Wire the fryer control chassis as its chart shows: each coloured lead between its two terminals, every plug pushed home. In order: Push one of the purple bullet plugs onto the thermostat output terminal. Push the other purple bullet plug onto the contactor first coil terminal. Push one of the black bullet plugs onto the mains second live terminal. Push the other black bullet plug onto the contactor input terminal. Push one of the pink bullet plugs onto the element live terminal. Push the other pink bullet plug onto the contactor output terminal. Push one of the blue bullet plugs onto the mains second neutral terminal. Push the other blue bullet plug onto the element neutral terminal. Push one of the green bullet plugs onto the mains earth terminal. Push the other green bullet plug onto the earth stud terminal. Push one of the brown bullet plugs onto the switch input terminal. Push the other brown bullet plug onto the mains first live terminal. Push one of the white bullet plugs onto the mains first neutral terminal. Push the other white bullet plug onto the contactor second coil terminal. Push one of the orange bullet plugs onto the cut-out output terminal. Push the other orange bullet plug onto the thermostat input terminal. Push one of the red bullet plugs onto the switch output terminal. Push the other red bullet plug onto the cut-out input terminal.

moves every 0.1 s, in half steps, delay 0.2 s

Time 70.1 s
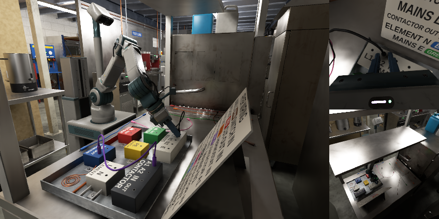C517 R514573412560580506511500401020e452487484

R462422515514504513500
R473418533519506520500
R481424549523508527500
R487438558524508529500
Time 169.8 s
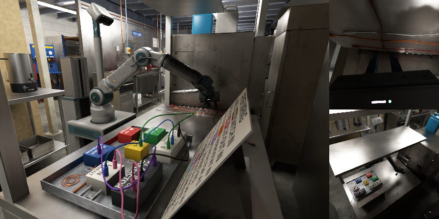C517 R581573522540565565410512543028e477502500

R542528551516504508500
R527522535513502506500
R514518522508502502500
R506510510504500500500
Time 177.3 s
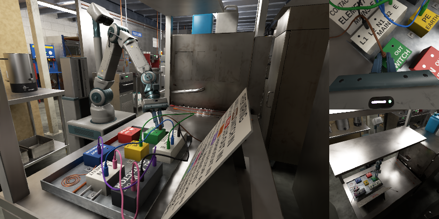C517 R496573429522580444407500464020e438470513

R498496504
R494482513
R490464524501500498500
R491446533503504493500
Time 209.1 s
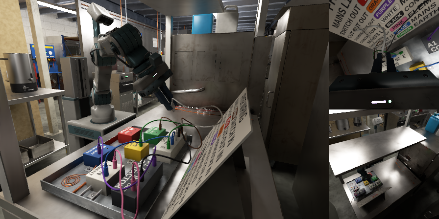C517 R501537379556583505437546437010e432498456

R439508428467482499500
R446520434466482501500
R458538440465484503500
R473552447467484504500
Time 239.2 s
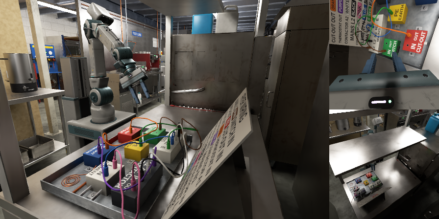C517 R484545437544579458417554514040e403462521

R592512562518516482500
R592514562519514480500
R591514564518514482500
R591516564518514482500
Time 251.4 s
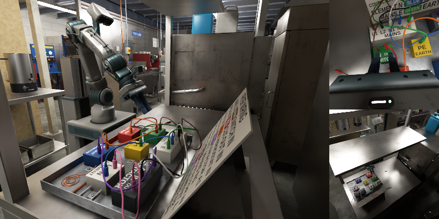C517 R483549428557581485449520416021e392468494

R508480533534518494500
R511490537533518496500
R516498541534518499507
R517504542534518499500
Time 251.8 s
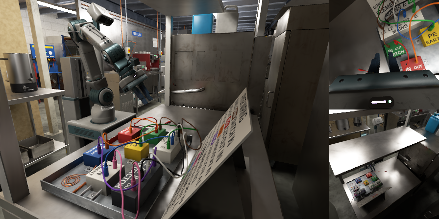C517 R485544434559581495441539429021e394467497

R517508542534518499500
R518512545533518501500
R519514547534518503500
R519516547534518503500
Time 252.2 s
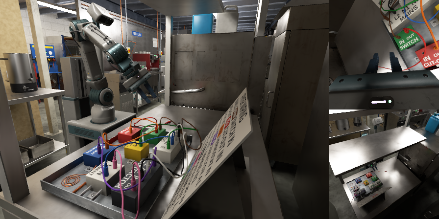C517 R489545443559580507433554450028e396467496

R519518547534518503500
R518516549533518505500
R518514549532518507500
R518514546532518507500
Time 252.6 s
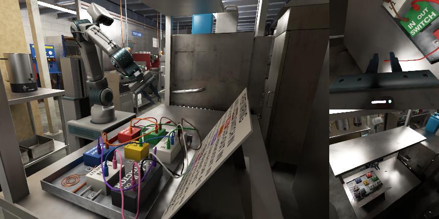C517 R493549453559578519426562474028e398467495

R518514546532516507500
R516514545533516509500
R517514544533516509500
R516514541533516509500e506510474
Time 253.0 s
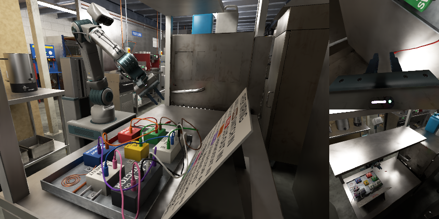C517 R497551463558576530421561499028e400468492

R514516540532516511500e507510472
R514520540531516513500e510512471
R517522539531516513500
R516526536531514515500
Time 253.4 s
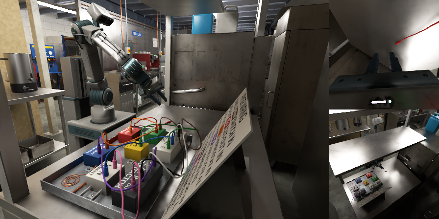C517 R500555472556571542418552523028e402470487

R515530534532514516500
R515536534532514516500
R513540533532514518500
R513546533529512518500
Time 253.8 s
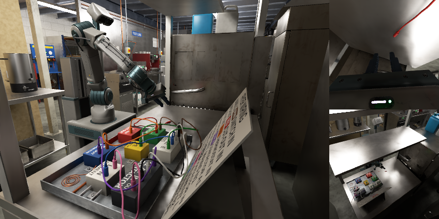C517 R504562480553566553416532544028e406474479

R514554531529512518500
R513558528527510518500
R512556526523510516500
R511544519517508511500
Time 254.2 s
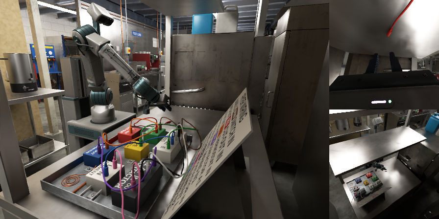C517 R507573487550560563418510556028e412481468

R507530512510504507500
R504516506
hold
R500500500
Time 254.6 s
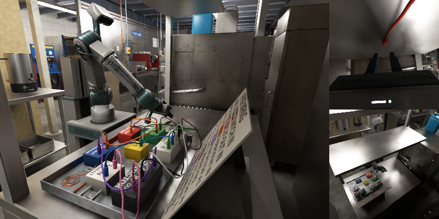C517 R508580490548557566419500559028e416487462

hold
R500500500500502500494
R499510502500514500500
R498520504500528500500
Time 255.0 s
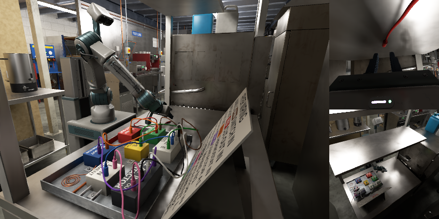C517 R509580490550557565420500560022e416487462

R496528503500530500500e468514480
R497530501500524500500e472522471
R498528499500514500500e484524472
R499524502e497520479
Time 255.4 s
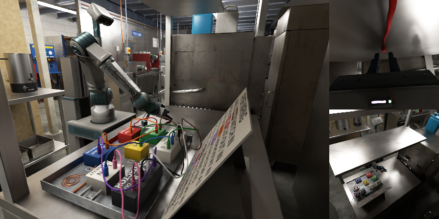C517 R508586491560557555432500574022e411489459

R500514500e502512487
R500510500500500500479e503506495
hold
hold
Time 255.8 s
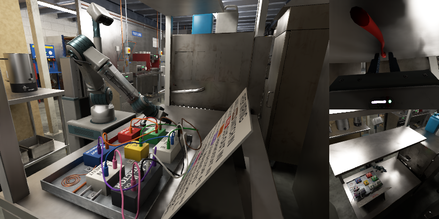C517 R507587492562556555434499575011e410491456

hold
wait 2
R502486496494500499500
R500460496490500497500
R495444493481496498500
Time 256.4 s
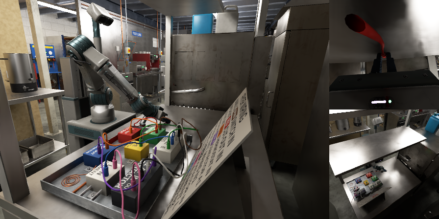C517 R507587491562556555434499575011e409490458

R491446482470494497500
R485456475464492496500
R478466472464492496500
R469474472464490496500
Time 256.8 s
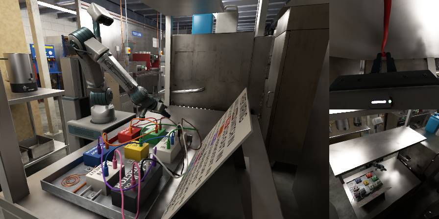C517 R506576488561565545431516571011e407477474

R464478474463490498500
R454482475464490500500
R449486477463490502500e487466591
R444488477465490503500e496470600
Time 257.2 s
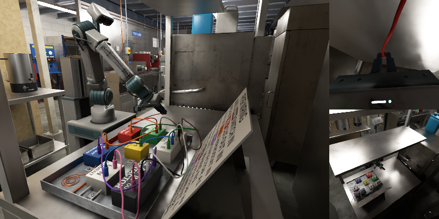C517 R498571482560574530427535559011e403468491

R440490477467490504500e525472623
R443494481473490505500e570482649
R448496484475490506500e592498645
R451494483476490504500e578510618
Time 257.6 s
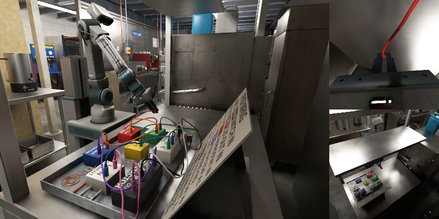C517 R485569477557581516422546544011e409462517

R440490477473488505500e555514593
R430490470470488507500e540516577
R430490466466486510500e529516563
R433492463466486510500e520514545
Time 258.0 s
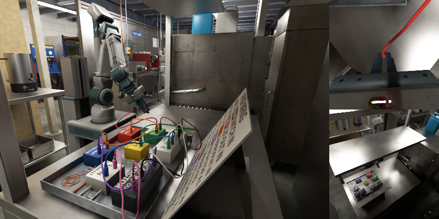C517 R475567473553584505418550530011e423465539

R443492457468486511500e514510531
R454490453467486513500e509506518
R467488448468486516500e505502509
R477490447468486516500e503500499
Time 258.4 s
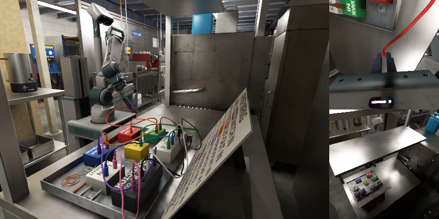C517 R461565464546588487412547506011e426467546

R490492442468486516500e502498492
R500492440469486518500
R512490439469486518500
R520492436471486519500
